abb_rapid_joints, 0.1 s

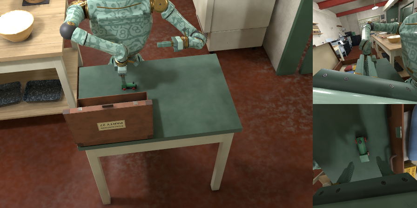R joints 120 10 -117 100 -97 77 -26, 456 -17 90, 0 -1 -100, 100 -5 0, 65. L joints 41 44 -3 108 159 -90 -47, 456 197 319, 0 -100 0, -91 0 -42, 8. Torso joints 253. Base. Camera 1883 31 1542, -64 6 -77, 12 99 -2
T_ROB_R: MoveAbsJ [119.8,10.1,-117.2,100.1,-96.6,76.8,-26.3], vmax, fine, tool0;
T_ROB_R: g_MoveTo 65.4;
T_ROB_L: MoveAbsJ [41.0,44.1,-2.6,108.3,158.6,-90.0,-46.9], vmax, fine, tool0;
T_ROB_L: g_MoveTo 8.2;
Set_torso [252.6];
Set_base [0.0,0.0,0.0];

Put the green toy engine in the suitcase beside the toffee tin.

T_ROB_R: MoveAbsJ [119.6,10.1,-117.4,100.1,-96.9,76.6,-26.2], vmax, fine, tool0;
T_ROB_R: g_MoveTo 61.3;
T_ROB_L: g_MoveTo 9.1;
Set_base [0.0,0.1,0.0];
